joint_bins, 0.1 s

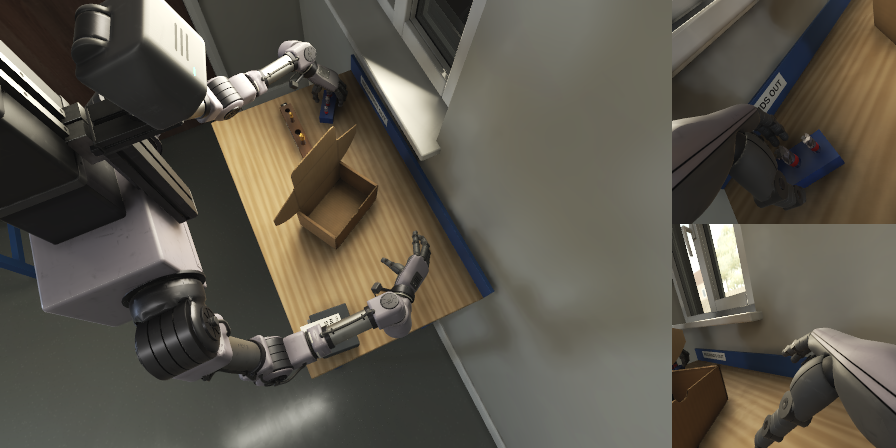R joints 6 9 89 74 -51 -23, 532 -129 919, 12 79 -60, 93 13 35, 96, tips 15 -12 123, 26 105 124, 5 106 125, -16 106 122, -40 102 103. L joints 33 28 43 57 -60 -64, 569 481 846, 1 0 -100, -85 53 -1, 68, tips 15 -6 124, 24 -88 125, 5 -89 125, -15 -89 121, -37 -88 109. Torso joints 564. Base. Camera 257 -384 2026, 12 34 -93, 91 -41 -3

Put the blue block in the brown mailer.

128 128 129 128 128 129 255 128 128 128 128 128 128 128 128 128 128 128 128 128 128 128 127 128 130 128 128 129 179 128 128 128 128 128 128 128 128 128 128 128 128 128 128 128 123 128 128 128
